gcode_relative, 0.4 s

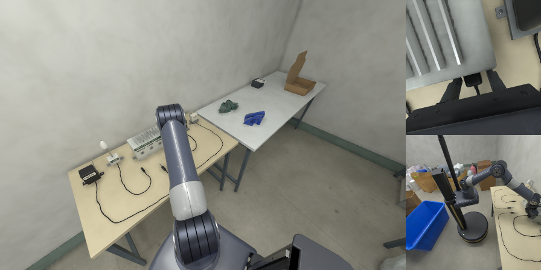R 571 -404 64, 24 -6 -97, -25 -97 0, 52. Base. Camera -14 82 782, 39 -62 -68, -84 -54 0

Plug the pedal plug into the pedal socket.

G91 G1 X-22.0 Y26.8 Z45.0 A0.0 B0.0 C0.0 S47.0
